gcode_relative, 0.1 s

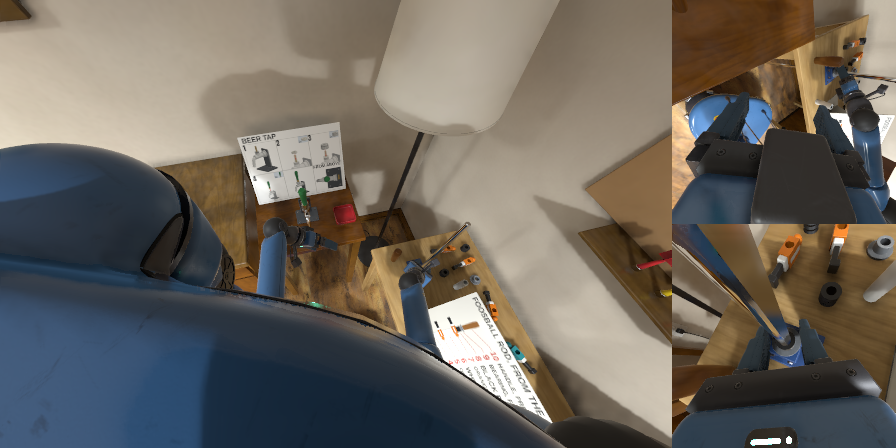R 517 -184 58, 66 -27 -71, -38 -93 0, 42. L 379 208 197, 33 -53 -78, 10 -80 59, 94. Base. Camera 90 27 980, 44 20 -87, 41 -91 0

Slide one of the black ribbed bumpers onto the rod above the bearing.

T1 G91 G1 X-8.1 Y3.4 Z6.6
